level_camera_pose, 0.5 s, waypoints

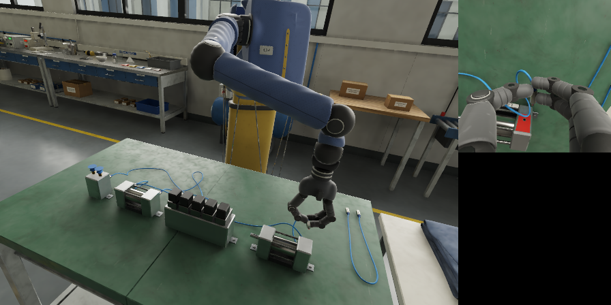R 307 561 624, -1 100 -4, 98 0 -19, 0, tips 0 -14 158, 15 4 160, -15 12 160. Base. Camera 1473, 3 46 89, 100 -8 0
R577640406499600496598500481000t500500500i500500500m500500500 B500500500

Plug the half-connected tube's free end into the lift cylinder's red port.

R575643403499600496593499463000t500519487i500484489m500482490
